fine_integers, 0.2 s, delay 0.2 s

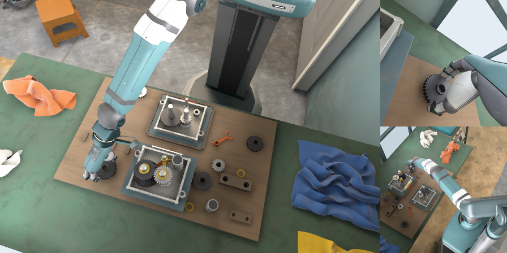R 775 -235 46, 0 0 -100, 94 -33 0, 61, tips 15 8 125, 24 84 126, 6 84 125. Base. Camera 864 81 858, -38 -13 -92, -38 93 3
77454,-23510,4625,-25628,-18163,9,6090,1512,837,12452,2391,8432,12570,602,8421,12532,0,0,0

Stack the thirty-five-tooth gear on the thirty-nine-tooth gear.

71695,-20541,11588,-25563,-18290,-26,4602,1605,2649,12328,2289,7415,12532,603,7507,12402,0,0,-3
